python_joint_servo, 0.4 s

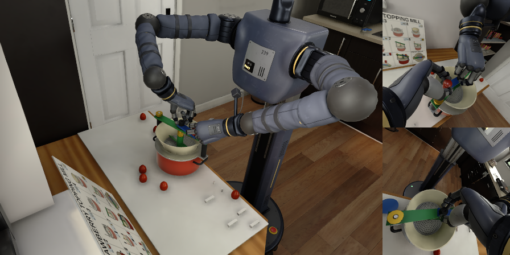R joints 93 27 -104 96 129 -83 -102, 401 -68 213, 0 0 -100, -96 29 0, 19, tips 15 29 125, 24 63 126, 6 63 126, -10 40 66, -21 39 60. L joints 110 39 -144 133 150 30 6, 392 8 226, -18 -78 -60, -98 22 0, 18, tips 15 -29 125, 24 -60 126, 6 -64 125, -10 -43 56, -22 -42 51. Torso joints 783. Camera 925 634 827, -51 -63 -59, -80 59 6
right.servo_j([1.625, 0.468, -1.811, 1.667, 2.243, -1.450, -1.772])
right.gripper.move(0.019)
right.move_thumb(0.015, 0.029, 0.125)
right.move_index(0.024, 0.063, 0.126)
right.move_middle(0.006, 0.063, 0.126)
right.move_ring(-0.010, 0.040, 0.066)
right.move_little(-0.021, 0.039, 0.060)
left.servo_j([1.911, 0.689, -2.517, 2.329, 2.617, 0.525, 0.111])
left.gripper.move(0.018)
left.move_thumb(0.015, -0.029, 0.125)
left.move_index(0.024, -0.060, 0.126)
left.move_middle(0.006, -0.064, 0.125)
left.move_ring(-0.010, -0.043, 0.056)
left.move_little(-0.022, -0.042, 0.051)
torso.move(0.783)

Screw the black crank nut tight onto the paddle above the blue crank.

right.servo_j([1.623, 0.487, -1.812, 1.682, 2.246, -1.417, -1.734])
right.gripper.move(0.001)
right.move_thumb(0.018, 0.051, 0.118)
right.move_index(0.022, 0.055, 0.123)
right.move_middle(0.006, 0.055, 0.121)
right.move_ring(-0.010, 0.040, 0.063)
right.move_little(-0.020, 0.039, 0.057)
left.servo_j([1.909, 0.690, -2.518, 2.329, 2.614, 0.526, 0.110])
left.gripper.move(0.003)
left.move_thumb(0.017, -0.050, 0.117)
left.move_index(0.022, -0.048, 0.122)
left.move_middle(0.006, -0.055, 0.122)
left.move_ring(-0.010, -0.043, 0.057)
torso.move(0.784)
